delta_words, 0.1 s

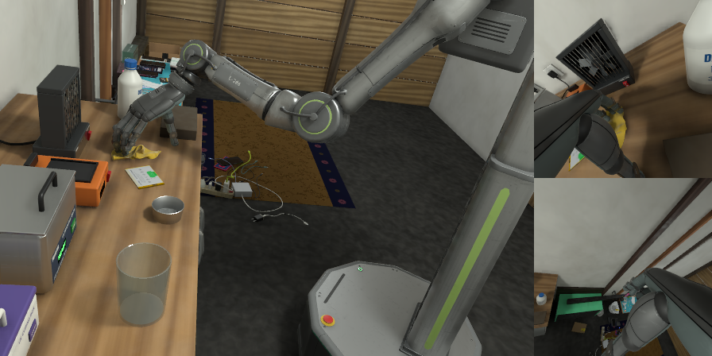R 53 -360 1466, 0 100 0, -87 0 50, 114, tips 18 -13 147, 25 124 148, 5 125 149, -15 125 145, -33 123 122. L -206 547 1042, 3 100 2, 90 -4 44, 114, tips 17 9 148, 25 -122 148, 5 -132 147, -15 -121 145, -33 -118 125. Camera 1365, 8 50 86, 99 -17 0

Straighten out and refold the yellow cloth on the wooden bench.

R left 1t500500500 L right 4 down 6 away 1 tipaway 1 cw 2 tipright 1t500500500i500503501m500505502r500500500l499499500
